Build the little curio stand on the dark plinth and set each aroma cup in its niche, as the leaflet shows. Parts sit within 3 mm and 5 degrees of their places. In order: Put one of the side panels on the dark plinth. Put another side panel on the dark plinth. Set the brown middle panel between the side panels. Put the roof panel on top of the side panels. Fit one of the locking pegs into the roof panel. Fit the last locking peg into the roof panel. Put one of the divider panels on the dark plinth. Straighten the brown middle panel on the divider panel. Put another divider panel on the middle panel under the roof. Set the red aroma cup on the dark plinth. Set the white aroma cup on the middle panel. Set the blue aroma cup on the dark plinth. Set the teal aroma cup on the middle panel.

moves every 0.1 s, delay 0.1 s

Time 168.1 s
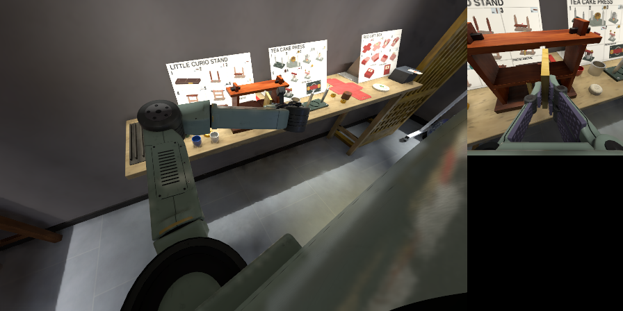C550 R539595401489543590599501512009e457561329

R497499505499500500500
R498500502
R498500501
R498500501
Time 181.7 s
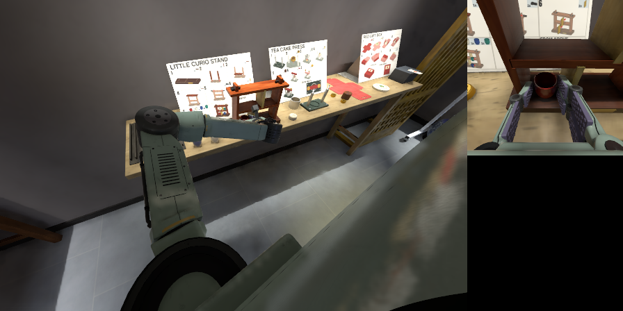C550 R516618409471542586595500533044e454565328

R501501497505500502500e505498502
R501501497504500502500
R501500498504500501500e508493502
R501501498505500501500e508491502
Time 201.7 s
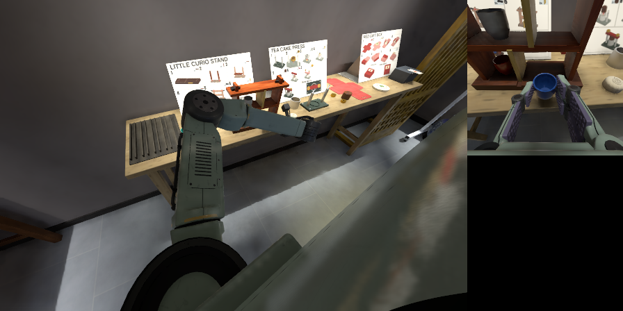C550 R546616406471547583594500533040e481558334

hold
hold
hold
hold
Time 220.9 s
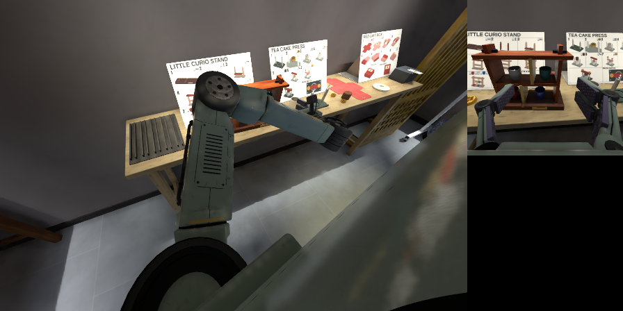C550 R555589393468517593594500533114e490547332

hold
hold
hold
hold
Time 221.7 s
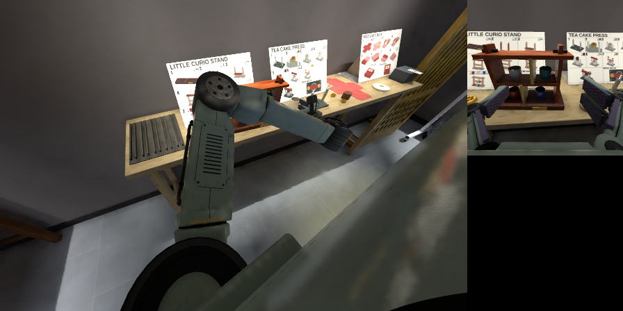C550 R555589393467517593594500533120e490547332

hold
hold
hold
hold
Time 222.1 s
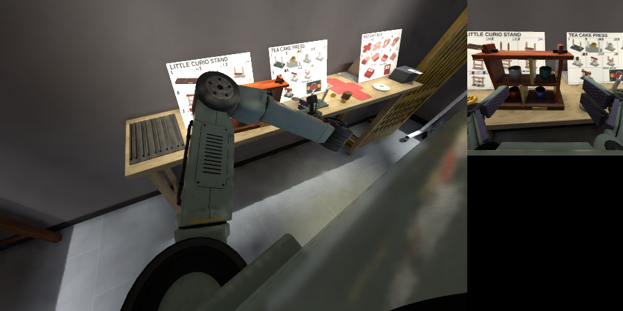C550 R555589393467517593594500533120e490547332

hold
hold
hold
hold
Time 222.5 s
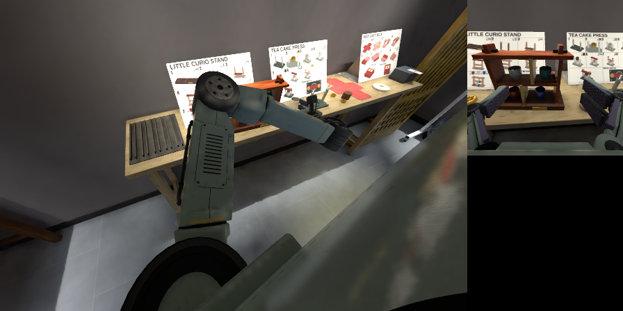C550 R555589393467517593594500533120e490547332

hold
hold
hold
hold
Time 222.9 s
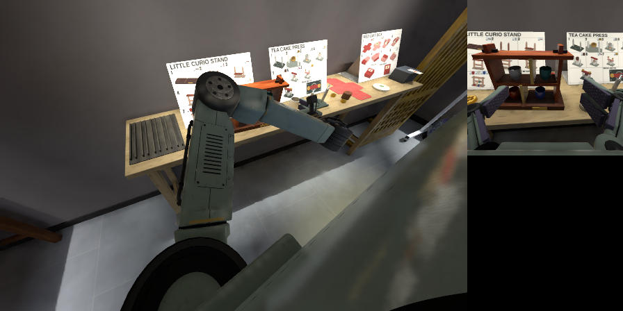C550 R555589393467517593594500533120e490547332

done
